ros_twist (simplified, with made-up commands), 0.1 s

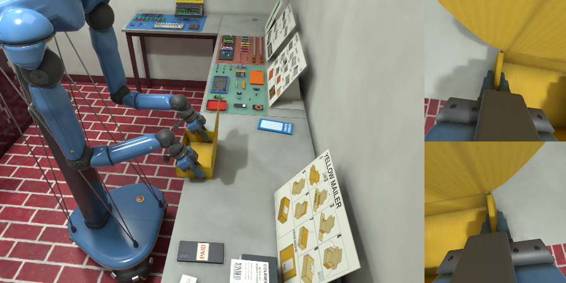R 515 -108 831, 61 -2 -79, 0 -100 2, 13. L 511 119 836, 54 0 -84, 0 -100 0, 13. Base. Camera 656 -957 1773, -8 74 -66, 99 11 0

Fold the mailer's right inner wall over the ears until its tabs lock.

right_twist: {linear: {x: 0.000, y: 0.000, z: 0.000}, angular: {x: 0.03, y: 0.00, z: 0.03}}
right_gripper: {position: 0.028}
left_twist: {linear: {x: 0.000, y: 0.000, z: 0.000}, angular: {x: 0.00, y: 0.00, z: 0.00}}
left_gripper: {position: 0.000}
cmd_vel: {linear: {x: 0.000, y: 0.000}, angular: {z: 0.00}}
